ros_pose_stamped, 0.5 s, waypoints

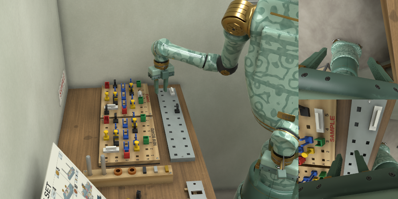R -19 -588 895, 1 0 -100, -83 56 0, 34. L 345 43 899, 0 0 -100, 0 -100 0, 110. Base. Camera 1315 165 1774, -73 -45 -52, -52 85 0
right_pose: {position: {x: -0.0188, y: -0.5876, z: 0.8952}, orientation: {x: -0.471, y: 0.882, z: 0.000, w: 0.003}}
right_gripper: {position: 0.0339}
left_pose: {position: {x: 0.3454, y: 0.0425, z: 0.8995}, orientation: {x: 1.000, y: 0.000, z: 0.000, w: 0.000}}
left_gripper: {position: 0.1100}
base: {forward: 0.0000, left: 0.0000, turn_left: 0.000}

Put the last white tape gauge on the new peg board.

right_pose: {position: {x: -0.1347, y: -0.5906, z: 0.8801}, orientation: {x: -0.315, y: 0.949, z: 0.001, w: -0.002}}
left_pose: {position: {x: 0.3456, y: 0.0424, z: 0.8995}, orientation: {x: 1.000, y: 0.000, z: 0.000, w: 0.000}}
base: {forward: 0.0000, left: 0.0001, turn_left: 0.000}
